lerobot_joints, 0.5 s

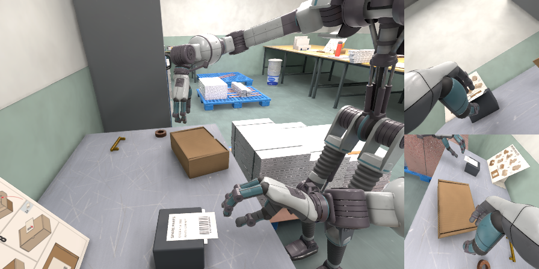R joints 67 59 -63 99 81 -65 -21, 659 -307 152, -11 -17 -98, 56 80 -21, 57, tips 21 19 153, 30 96 155, 6 97 155. L joints 19 47 -37 103 -88 -22 130, 690 229 93, 79 -25 -55, -52 17 -83, 40, tips 21 -28 153, 30 -88 155, 6 -88 155. Torso joints 545. Base. Camera 892 564 496, -30 -84 -44, -94 34 -2
{"right_j1.pos": 67.2, "right_j2.pos": 58.8, "right_j3.pos": -63.4, "right_j4.pos": 98.6, "right_j5.pos": 80.6, "right_j6.pos": -64.7, "right_j7.pos": -21.3, "right_grip.pos": 48, "right_thumb_x.pos": 21.0, "right_thumb_y.pos": 19.3, "right_thumb_z.pos": 153.0, "right_index_x.pos": 30.1, "right_index_y.pos": 96.4, "right_index_z.pos": 154.7, "right_middle_x.pos": 5.9, "right_middle_y.pos": 96.6, "right_middle_z.pos": 154.6, "left_j1.pos": 19.1, "left_j2.pos": 47.3, "left_j3.pos": -36.8, "left_j4.pos": 102.7, "left_j5.pos": -87.5, "left_j6.pos": -22.0, "left_j7.pos": 130.3, "left_grip.pos": 33, "left_thumb_x.pos": 21.5, "left_thumb_y.pos": -27.7, "left_thumb_z.pos": 153.2, "left_index_x.pos": 29.8, "left_index_y.pos": -87.7, "left_index_z.pos": 154.7, "left_middle_x.pos": 5.7, "left_middle_y.pos": -87.8, "left_middle_z.pos": 154.6, "t1.pos": 545.3, "forward.pos": 0.0, "left.pos": 0.0, "turn_left.pos": 0.0}

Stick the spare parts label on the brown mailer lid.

{"right_j1.pos": 67.2, "right_j2.pos": 58.7, "right_j3.pos": -63.4, "right_j4.pos": 98.5, "right_j5.pos": 80.6, "right_j6.pos": -64.8, "right_j7.pos": -21.4, "right_grip.pos": 48, "right_thumb_x.pos": 20.8, "right_thumb_y.pos": 19.2, "right_thumb_z.pos": 153.0, "right_index_x.pos": 30.1, "right_index_y.pos": 97.2, "right_index_z.pos": 154.7, "right_middle_x.pos": 5.9, "right_middle_y.pos": 96.6, "right_middle_z.pos": 154.5, "left_j1.pos": 20.5, "left_j2.pos": 47.3, "left_j3.pos": -37.7, "left_j4.pos": 100.2, "left_j5.pos": -93.0, "left_j6.pos": -22.7, "left_j7.pos": 136.6, "left_grip.pos": 33, "left_thumb_x.pos": 21.5, "left_thumb_y.pos": -27.8, "left_thumb_z.pos": 153.2, "left_index_x.pos": 29.9, "left_index_y.pos": -88.5, "left_index_z.pos": 154.8, "left_middle_x.pos": 5.7, "left_middle_y.pos": -87.9, "left_middle_z.pos": 154.7, "t1.pos": 545.4, "forward.pos": 0.0, "left.pos": 0.1, "turn_left.pos": 0.0}
